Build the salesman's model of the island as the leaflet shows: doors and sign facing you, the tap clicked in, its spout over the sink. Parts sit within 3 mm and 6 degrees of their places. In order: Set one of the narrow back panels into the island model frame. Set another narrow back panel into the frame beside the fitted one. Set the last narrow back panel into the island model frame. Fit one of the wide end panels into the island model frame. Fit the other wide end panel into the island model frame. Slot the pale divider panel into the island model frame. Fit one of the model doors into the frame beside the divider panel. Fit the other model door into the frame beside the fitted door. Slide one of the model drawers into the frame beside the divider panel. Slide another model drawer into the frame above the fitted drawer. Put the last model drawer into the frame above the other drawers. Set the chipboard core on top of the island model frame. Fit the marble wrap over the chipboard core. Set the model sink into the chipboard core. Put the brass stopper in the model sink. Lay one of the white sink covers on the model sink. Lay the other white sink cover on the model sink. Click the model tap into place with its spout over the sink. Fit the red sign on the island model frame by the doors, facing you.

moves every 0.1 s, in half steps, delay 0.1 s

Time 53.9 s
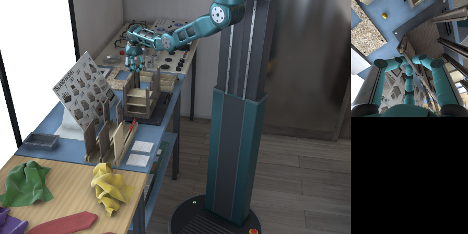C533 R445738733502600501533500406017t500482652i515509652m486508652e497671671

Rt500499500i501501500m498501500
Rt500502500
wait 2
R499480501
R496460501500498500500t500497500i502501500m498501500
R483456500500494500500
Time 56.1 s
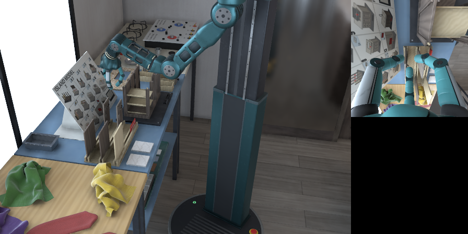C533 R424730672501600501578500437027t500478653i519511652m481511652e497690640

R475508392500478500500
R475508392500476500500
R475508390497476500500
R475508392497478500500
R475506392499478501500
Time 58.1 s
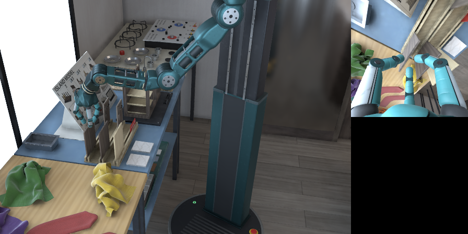C533 R409739606500600500598500482027t500478653i519511652m481511652e492687613

R500522500
hold
hold
Rt500503500i498499500m502499500
Rt500505500i496498500m504498500
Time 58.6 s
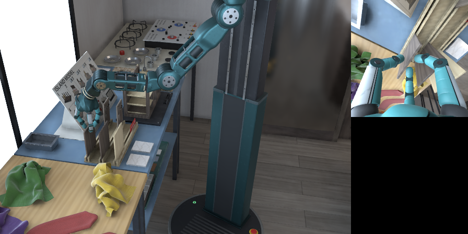C533 R409744606499600500598501482027t500478653i519511652m481511652e492687613

Rt500505500
Rt500505500i496498500m504498500
Rt500505500i496498500m504498500
Rt500505500i496498500m504498500
Rt500505500i496498500m504498500
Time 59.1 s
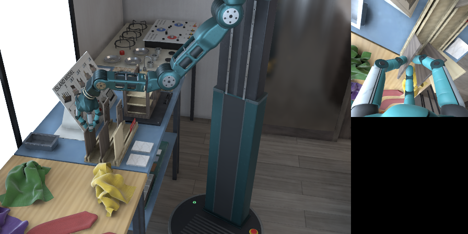C533 R409744606499600500598501482014t500486653i514508652m486508652e492687613

Rt500501500i496498500m504498500
Ri500500499m505497500
Rt500500499i501500499
Ri501501500m505497499
Rt500512495i488493494m512493493
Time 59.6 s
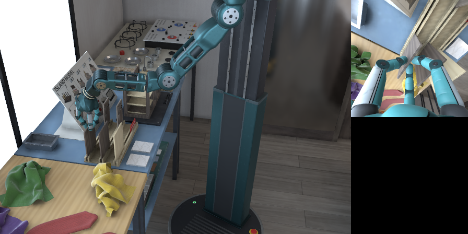C533 R409744606499600500598501482010t500486653i512507652m490506653e492687613

Rt500522488i476486484m522487483
Rt500528482i470482476m529483474
Rt500529481i476486480m527484476
Ri477486481m525485478
Rt500527482i477486481m525485478
Ri477486481m525484478
Ri477486481m524484478
R500496500i478485482m524484479
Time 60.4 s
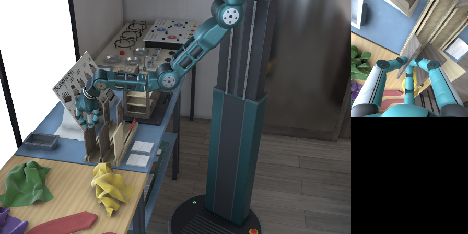C533 R409744606499600500598501482001t500487652i506503649m494503651e492687613

R500480500i478485482m524483479
R500462500i478485482m524483479
R503456508500504500500i478485482m524483479
R508454520500508500500t500527483i475485479m527485476
R517448540500516500500
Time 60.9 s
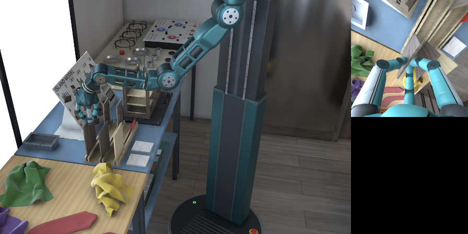C533 R409736607499600500598501480001t500487652i506503649m494503651e492687614

R524436555500524500500
R528428565499528499500
R528424568500530497500
R529422569501530499500
R529422569501530499500
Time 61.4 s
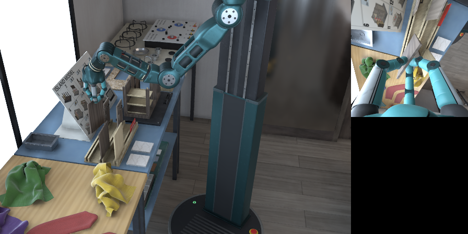C533 R417716625499600500589501455001t500487653i506503649m495503651e492688620

R529424569500530497500
R528426574501532499500
R529434578501532499500
R534442582500532497500
R539458591499532499500
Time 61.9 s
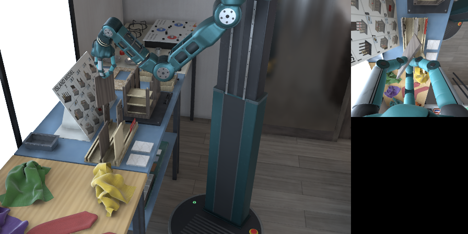C533 R424699644499600500574501433001t500487653i506503649m495503650e488684626

R539472596500532500500
R541488598501532499500
R541498598501530499500
R542504599501530499500
R541504598501530499500
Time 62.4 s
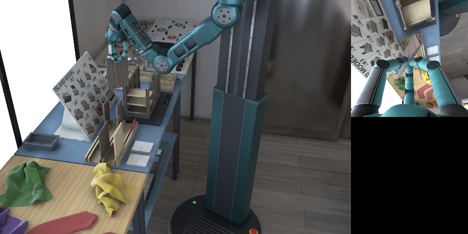C533 R435694670500600500551500414001t500487653i506503649m495503650e489682639

R541504598500530500500
R539502599500530500500
R541502601501528499500
R542502599501528499500
R542504599501530501500
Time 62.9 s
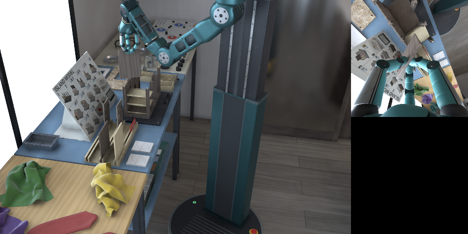C533 R446695697500600500525499403001t500487653i506503649m495503651e493681653

R541504598501530501500
R541502598501530499500
R541502598501530499500
R539504596503530500500
R538504589501528501500
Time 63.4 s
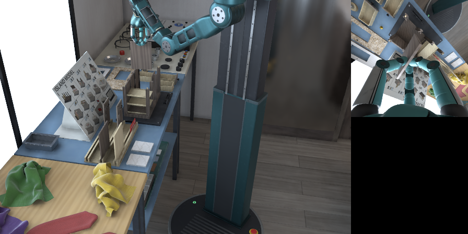C533 R457696725501600500497500400001t500487653i506503649m495503650e497674668

R531500571500522500500
R521500550501514499500
R511500526503508500500
hold
hold
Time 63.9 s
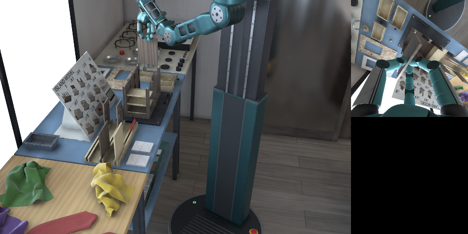C533 R463697739500600500482500402001t500487653i506503649m495503650e499667677

hold
hold
hold
hold
hold
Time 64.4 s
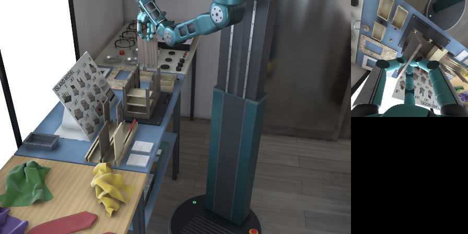C533 R463697739500600500482500402001t500487653i506503649m495503650e499667677

hold
R499508499
R499516499501500499500
R500520500
R500518500
R501516499
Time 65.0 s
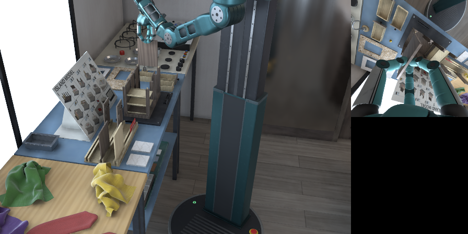C533 R462701739501600501482501402001t500487653i506503649m495503650e499669676

R501514499
R500508500
hold
R500500500
hold
R501504499
R501522499
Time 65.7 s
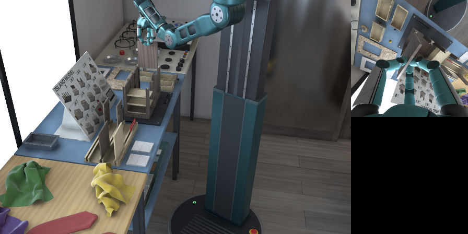C533 R462703739501600501482501402001t500487653i506503649m495503650e500670675

R500546500
R500572500
R500588500
R501598499
R500596500
